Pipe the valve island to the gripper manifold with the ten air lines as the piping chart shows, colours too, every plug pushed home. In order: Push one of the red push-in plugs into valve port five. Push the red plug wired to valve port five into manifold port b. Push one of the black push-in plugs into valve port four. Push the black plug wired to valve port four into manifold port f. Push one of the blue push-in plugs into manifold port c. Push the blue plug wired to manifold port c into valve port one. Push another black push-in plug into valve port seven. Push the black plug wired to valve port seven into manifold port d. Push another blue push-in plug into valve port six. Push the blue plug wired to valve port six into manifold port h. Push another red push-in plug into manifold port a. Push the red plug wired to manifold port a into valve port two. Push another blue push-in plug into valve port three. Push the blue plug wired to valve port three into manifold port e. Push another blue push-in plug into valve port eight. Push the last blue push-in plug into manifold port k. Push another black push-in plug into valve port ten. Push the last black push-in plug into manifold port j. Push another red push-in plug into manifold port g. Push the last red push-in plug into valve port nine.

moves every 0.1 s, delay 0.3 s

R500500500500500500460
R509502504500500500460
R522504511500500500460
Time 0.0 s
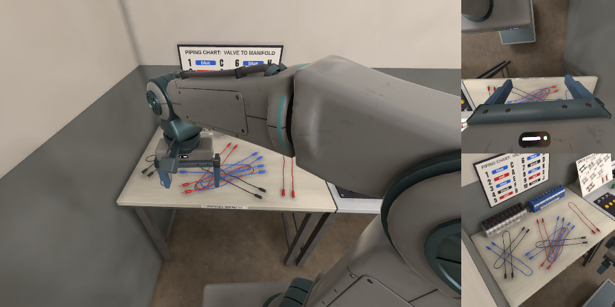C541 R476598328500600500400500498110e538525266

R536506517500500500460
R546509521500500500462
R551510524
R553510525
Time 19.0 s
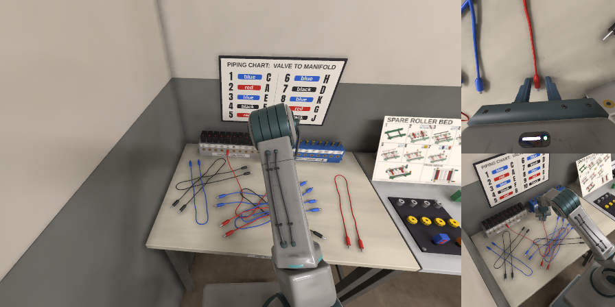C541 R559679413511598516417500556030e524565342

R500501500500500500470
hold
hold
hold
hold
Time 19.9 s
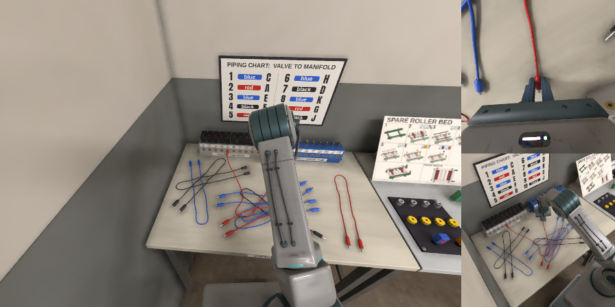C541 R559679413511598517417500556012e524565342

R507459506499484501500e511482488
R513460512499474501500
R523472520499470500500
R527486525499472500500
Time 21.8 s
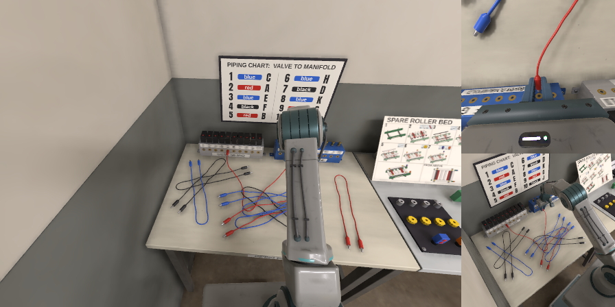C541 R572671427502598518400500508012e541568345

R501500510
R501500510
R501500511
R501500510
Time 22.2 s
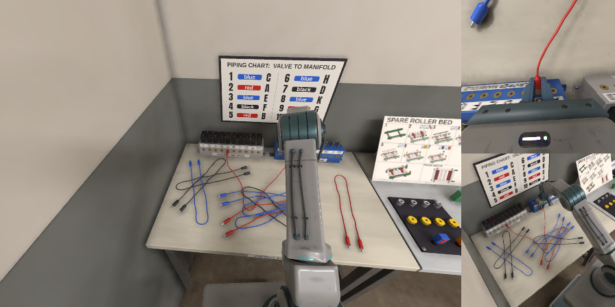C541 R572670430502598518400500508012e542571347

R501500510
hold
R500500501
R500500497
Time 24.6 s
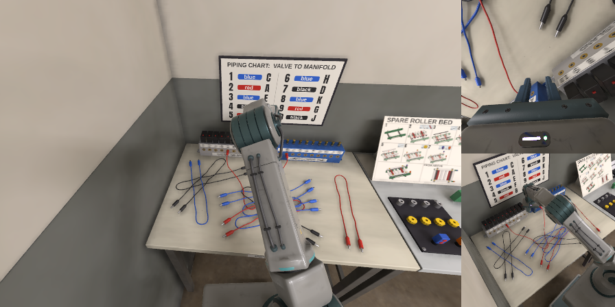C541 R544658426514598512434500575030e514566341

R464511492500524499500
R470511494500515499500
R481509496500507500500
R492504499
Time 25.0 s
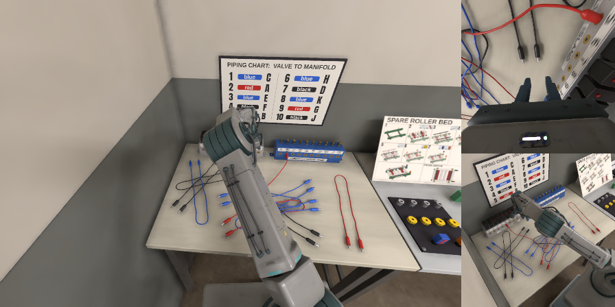C541 R526662423519598504477500597030e499573339

hold
hold
R497512499500494500496
R495523498500489500500
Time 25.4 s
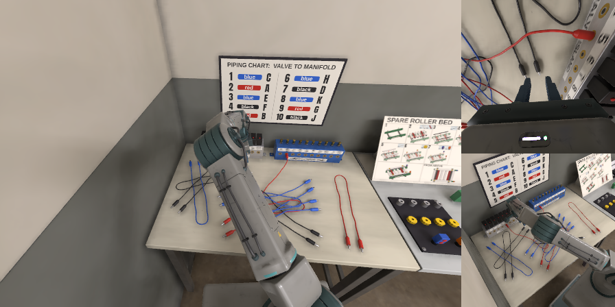C541 R519665422520598503486500599030e494576338

R495527498500488500500
R497525499500490500500
R499520500
R500515500
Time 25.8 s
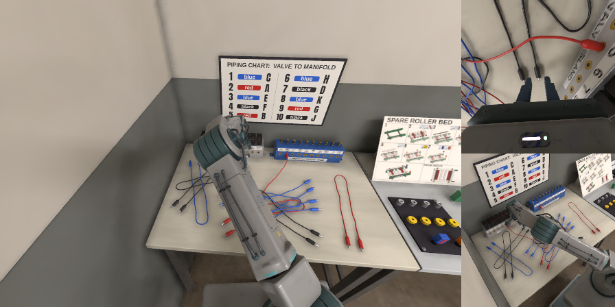C541 R517671421519598504476500597026e493578339

R500509500e497506501
R500504499e497503500
Re498501499
R500501500500500500474
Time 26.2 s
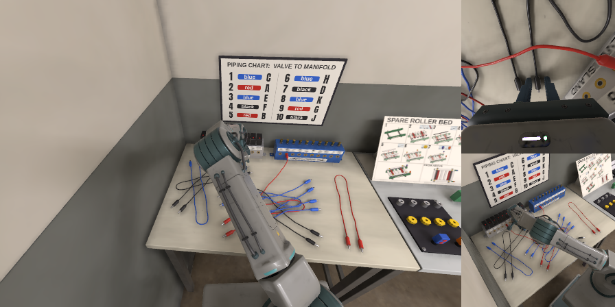C541 R517679421519598506470501595026e493581340

hold
hold
hold
hold
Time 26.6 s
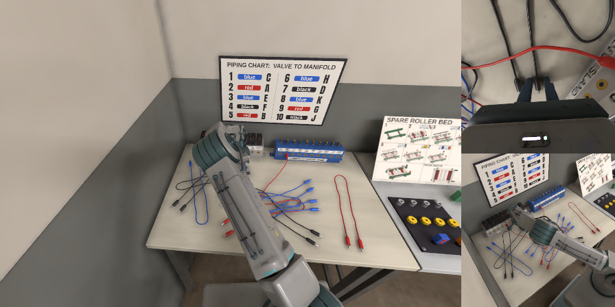C541 R517680421519598506470500595013e492582340

hold
hold
hold
hold
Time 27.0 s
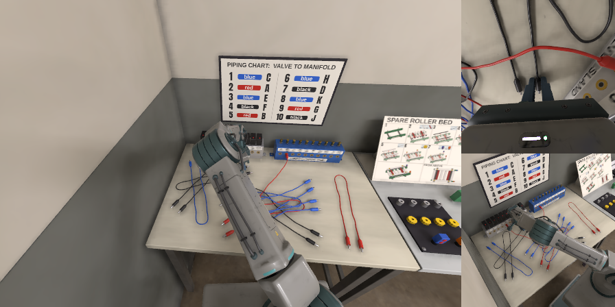C541 R517680421519598506470500595012e492582340

R504486501500496500500
R507472503500490500500
R506466505500478500500
R501471505500466500500
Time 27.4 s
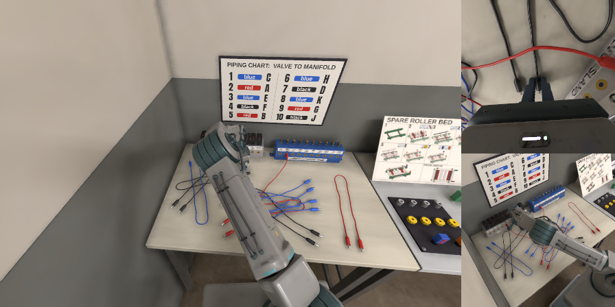C541 R517679421519598506469500595012e492582340

R497475505500460500500
R492477505500459500500
R486482506500459500500
R479486507500460500500
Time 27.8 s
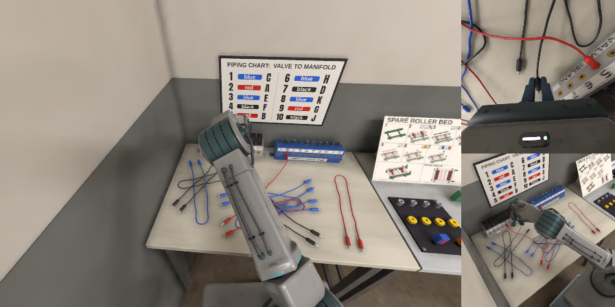C541 R518666423515598513435500576012e497572337

R468490509500466500500
R457494511500475501500
R451500512500487500500
R452506513500496500500e478524507
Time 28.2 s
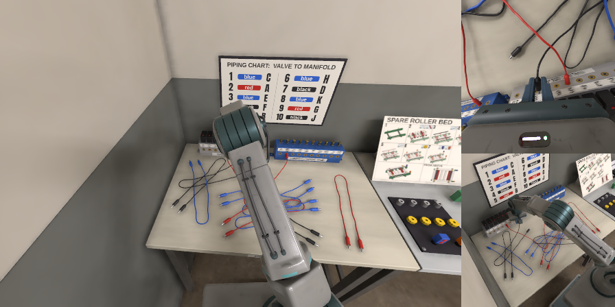C541 R511659426505598519403500525012e505563335

R466517512
R482526511
R495527507
R499522503
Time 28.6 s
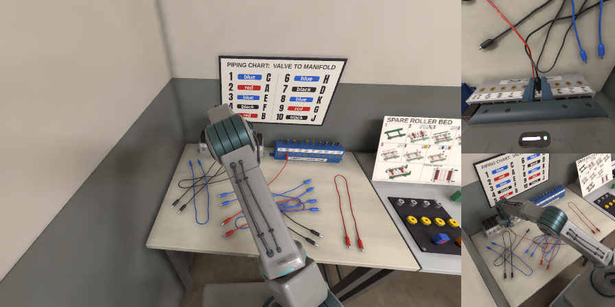C541 R491660431502598520400500508012e500569337

R500512501
hold
hold
R500499499
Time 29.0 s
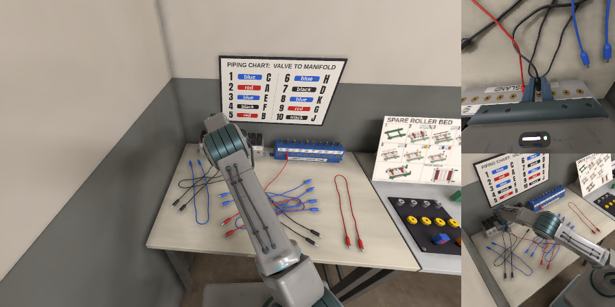C541 R488670434502598520400500508012e498578341

hold
hold
hold
R500500501
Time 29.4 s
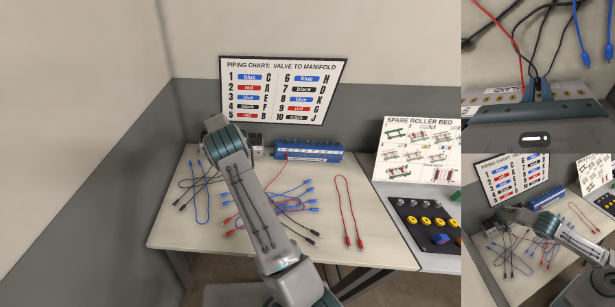C541 R488670434501598520400500508012e498578342

R500499503
R501499506
R501500508
R501500509
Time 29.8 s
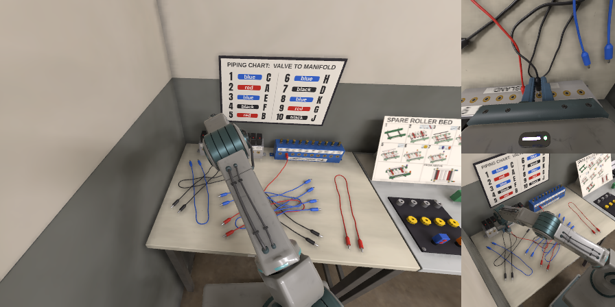C541 R488670434502598520400500508012e498578342

R501500510
R501500511
R501500510
R501500510
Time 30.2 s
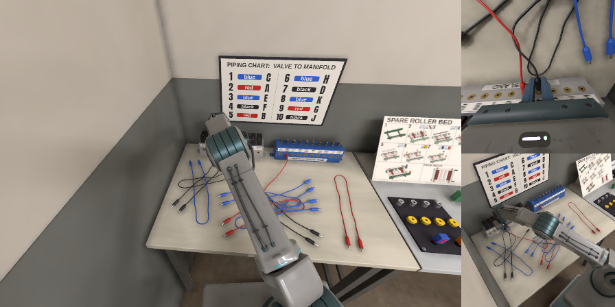C541 R488670437502598519400500508012e499581344

R500500508
R500500501
R499500498
R499500497
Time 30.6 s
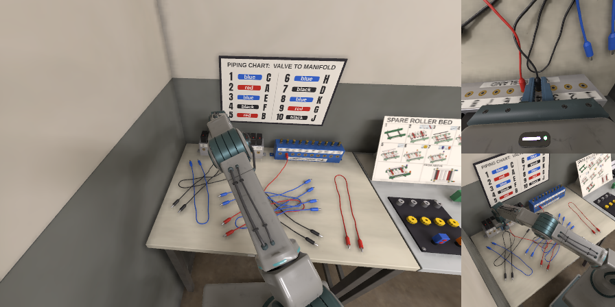C541 R489670440502598518400500509012e500585346

R500500497
hold
hold
hold
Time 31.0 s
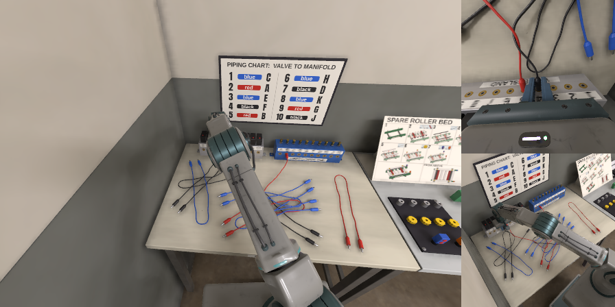C541 R489670439501598520400500508012e499583344

R500500497499500500510
R500500497499500500509
hold
hold
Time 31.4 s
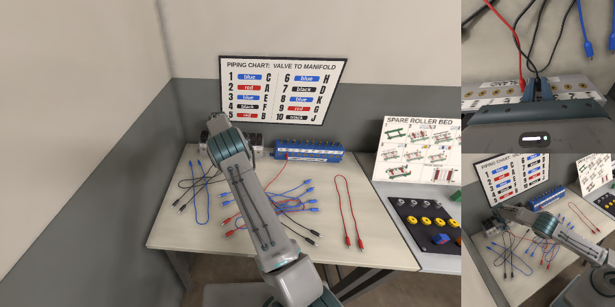C541 R489670439501598520400500508013e499583344

R503492499
R507477495500501500500
R516469489498509500509
R527473483495522501500
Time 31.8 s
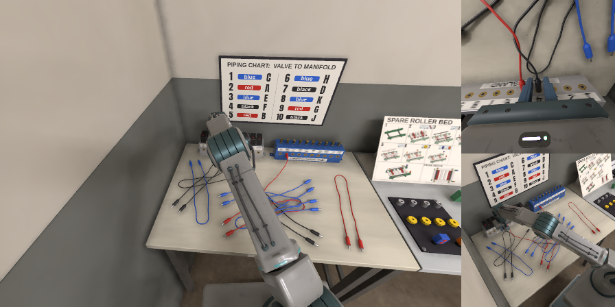C541 R489670438501598519400500508021e499582344

R534483480494531502500
R535492480493534502500
R532497481493534503500
R531500483494534504500
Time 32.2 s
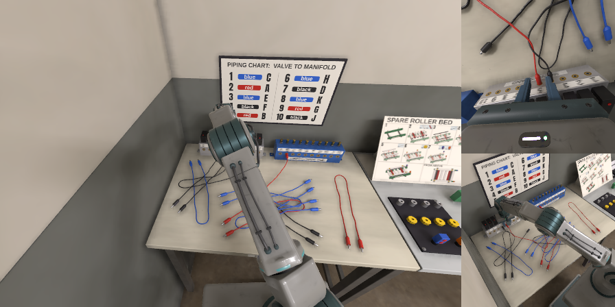C541 R497659433504599515405499530030e501574341

R531501483495534505500e507494499
R531501482495534506500e508494499
R531503482496533506500
R533503482497531506500
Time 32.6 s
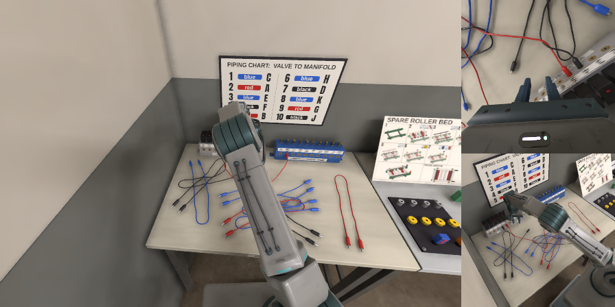C541 R511658425503600504432500574030e504570339

R531503483498525505500
R526503486499515503500
R517503491499507502500
R508502495
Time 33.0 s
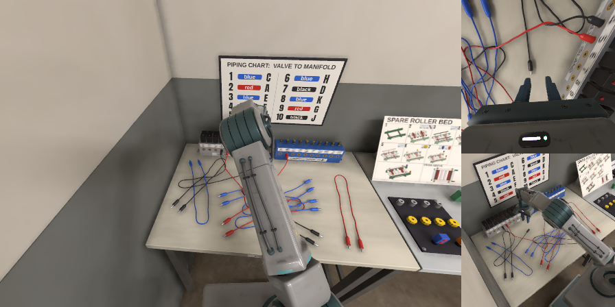C541 R525659417494600499475500597030e509566339

hold
R499499500500500499500
hold
hold
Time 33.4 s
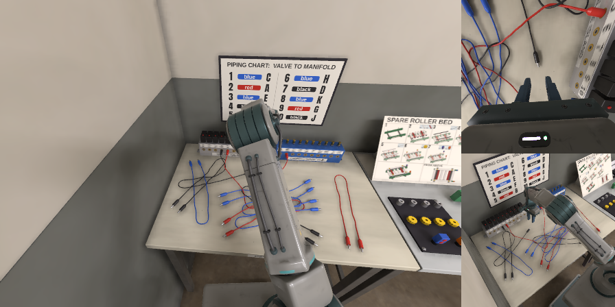C541 R532660413491600498485500599030e512564338

hold
R492509498501497495500
R484519497503494489500
R479525497504492484500
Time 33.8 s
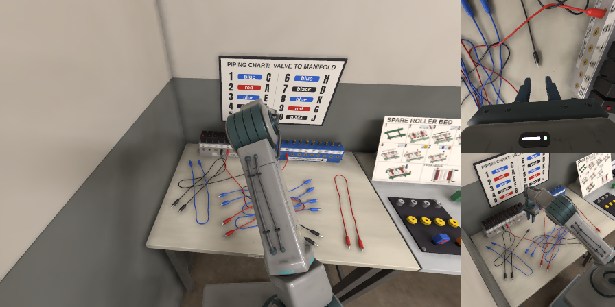C541 R531660413492600498485500599030e512564338

R482527497504492483500
R486527497503494487500
R490525498502497493500
R495521499
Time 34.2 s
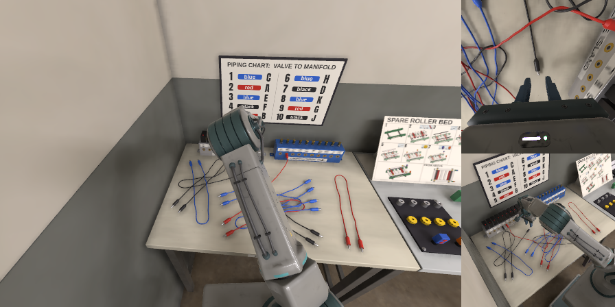C541 R525668412510599503476500597030e502566336

R498516499
R499509500
R500504500500500500470
hold
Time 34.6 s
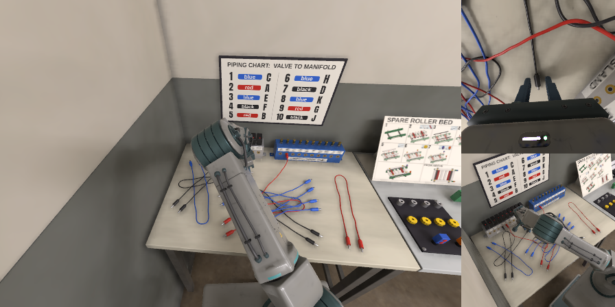C541 R521678412519598505472500596030e493573335

hold
hold
hold
hold
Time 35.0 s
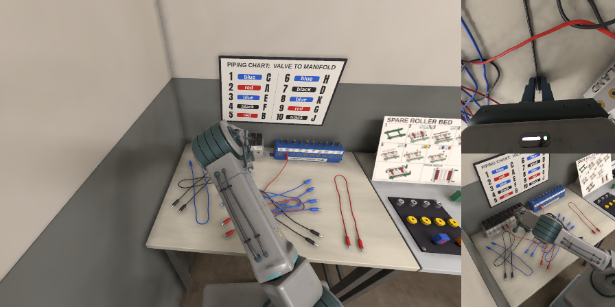C541 R521679412519598506472500596012e493574336

R503485500500499500500
R508468501500497499500
R521456502501491499500
R533456503501485499500e521472491
R546462505500481499500
R554471505500478498500
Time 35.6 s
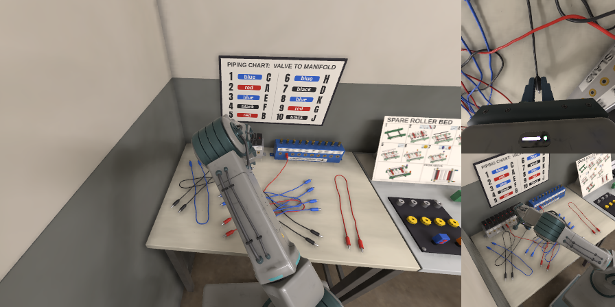C541 R523671412519598507468500595012e494570334

R558479507501476498500
R560483507502475498500
R561487507502475498500
R561490508503474498500
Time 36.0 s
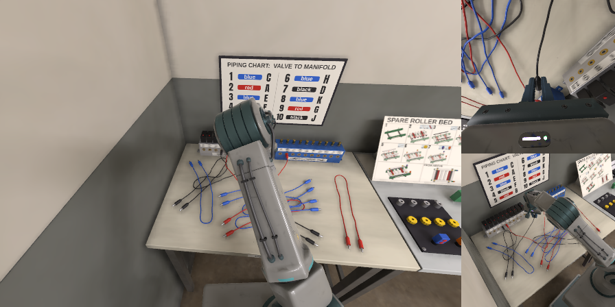C541 R544656414518597513441500581012e506559331

R560494509503474499500
R560497509502475499500
R560501510502476499500
R558506511503477499500
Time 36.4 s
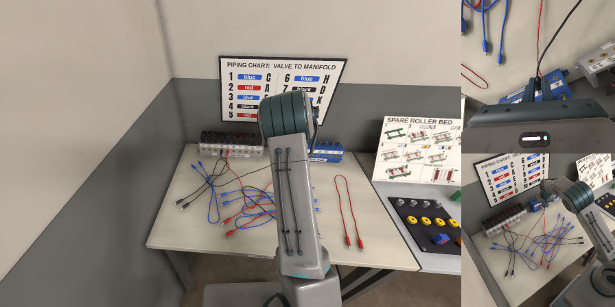C541 R571651417514596523415500552012e527553332

R550516511503481499500e545521510
R539527510502485500500e536526513
R520534509501491500500
R507535506501496500500
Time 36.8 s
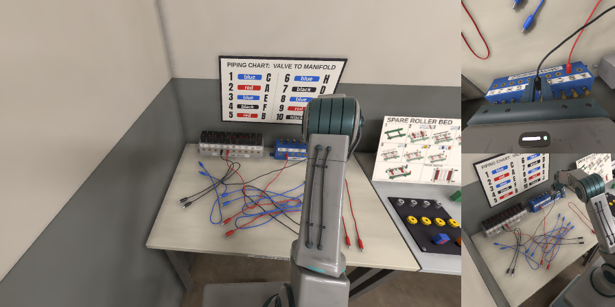C541 R596652422506595529402500520012e550556335

R500529503
R499521501
R499512500
hold
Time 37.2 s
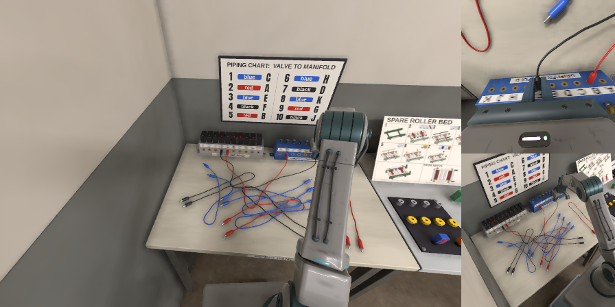C541 R604667425502595531400499508012e562567340

hold
hold
hold
hold
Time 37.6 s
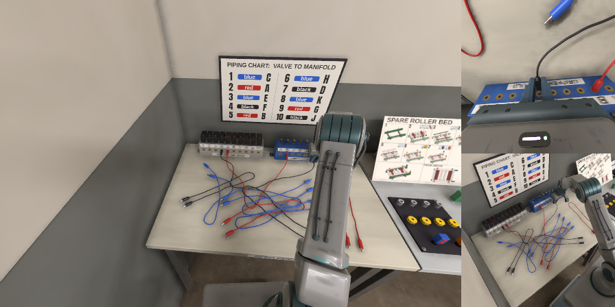C541 R604671425502595531400500508012e563570342

hold
hold
hold
hold
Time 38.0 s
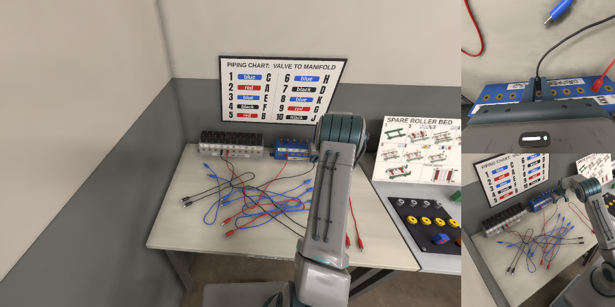C541 R604671425502595531400500508012e563570342

hold
hold
hold
hold
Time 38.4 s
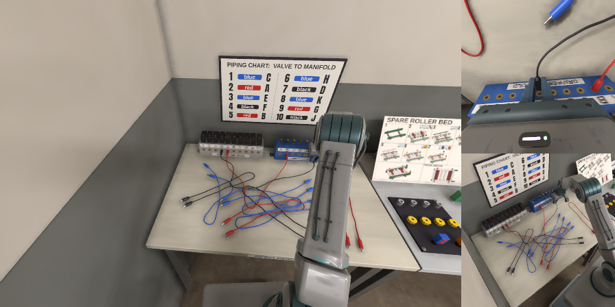C541 R604671425502595531400500508012e563570342

R500500501492500500500
R501499502485500501500
R500500506488500501500
R501500507496500500500
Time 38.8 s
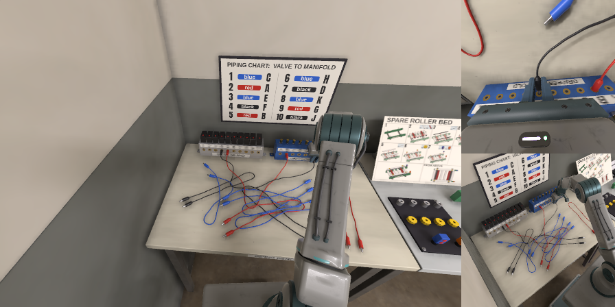C541 R604671425502595530400499509012e563570342

R501500508
R501501511
R501501512
R501501511
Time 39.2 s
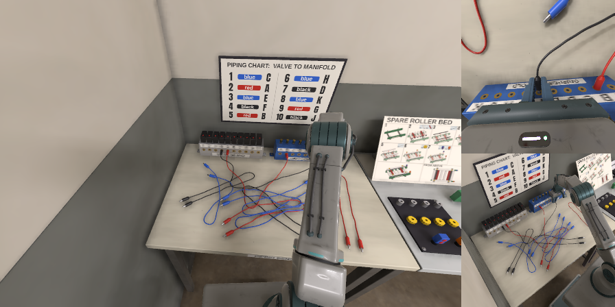C541 R604670427501599517400500508012e562578347

R501501510
R501501506
R501501503
R500501499
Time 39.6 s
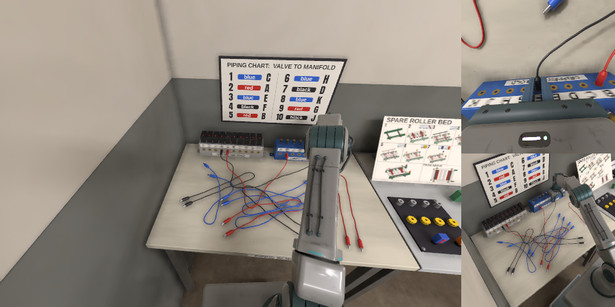C541 R604670430501599516400500508012e563582349

R500501498
hold
hold
R500501499500500500510
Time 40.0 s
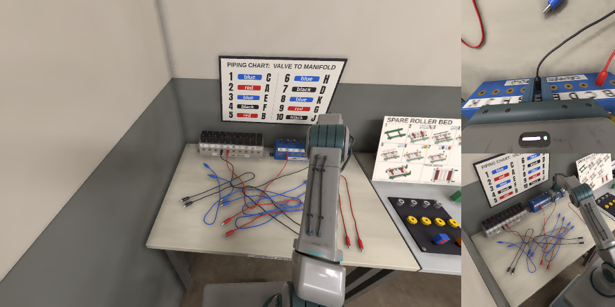C541 R604670429501599517400500509012e562581348

R500501499500500500509
R498498499
R492487499
R482476498500499500509
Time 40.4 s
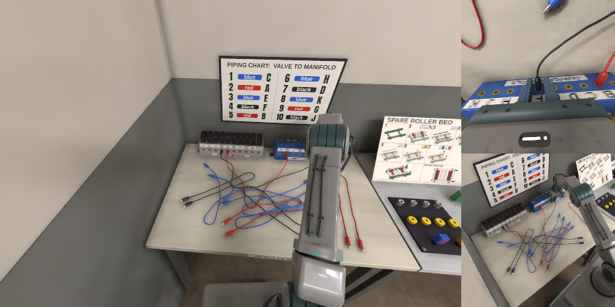C541 R604671429502598517400500509022e562580348

R466474497500496500500
R451478497500494500500
R443485497500492500500
R441490497500491500500
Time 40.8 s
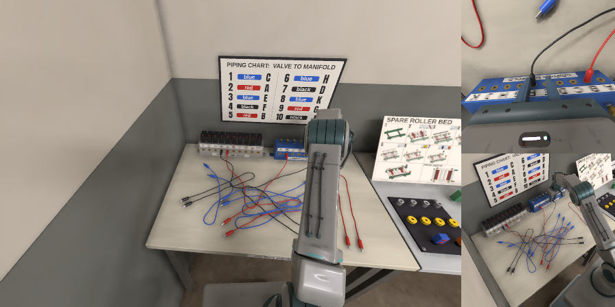C541 R599664429501598518400500507030e559576347

R441494498500490500500
R440497498500490500500
R440499498500489500500
R440499498500488500500e473493495
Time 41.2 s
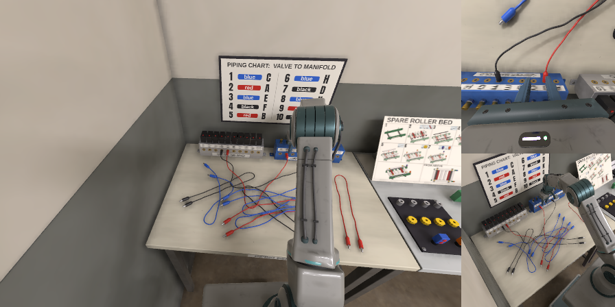C541 R574658428499598518400500495030e547565342

R440500498500488501500e473496496
R439501498500488501500e475497496
R440502498500488500500
R440503499500488500500
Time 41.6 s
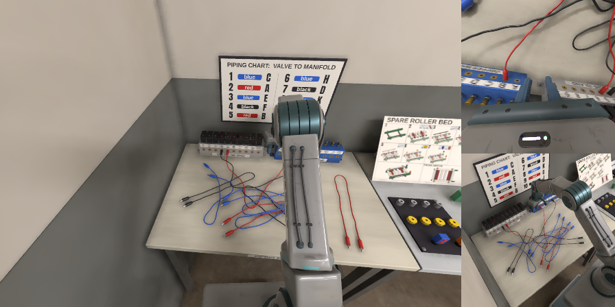C541 R548657427496598518403500478030e535560339

R440504499501489500500
R440504498501489501500
R439504497500489501500
R441505498500489500500
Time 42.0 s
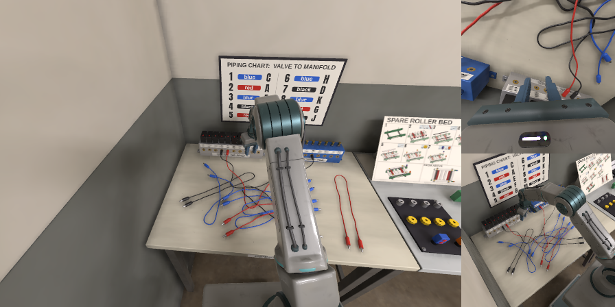C541 R521659426493598517408500461030e525560338

R443507498500490500500
R447507498500492501500
R453507498500494501500
R460506498501495500500
